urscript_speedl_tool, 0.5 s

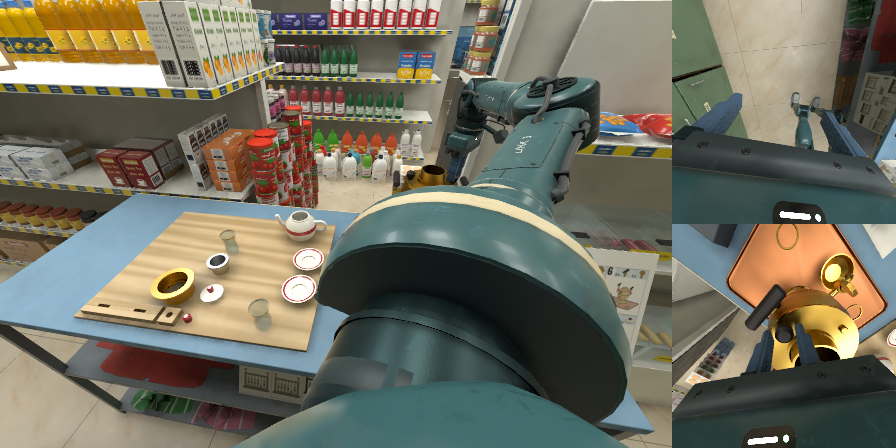R 334 331 651, 0 100 1, -70 1 -71, 31. L -545 250 -223, 0 100 0, 45 0 89, 110. Base. Head -63 38. Camera 1383, 0 62 79, 100 0 0

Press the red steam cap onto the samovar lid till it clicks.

speedl(in_tool([-0.003, 0.003, -0.059, 0.00, 0.00, -0.03]), a=5) # right
rq_move(184) # right
speedl(in_tool([0.000, 0.000, 0.000, 0.00, 0.00, 0.00]), a=5) # left
rq_move(0) # left
set_base([0.000, 0.000, 0.000])
set_head([0.00, 0.00])
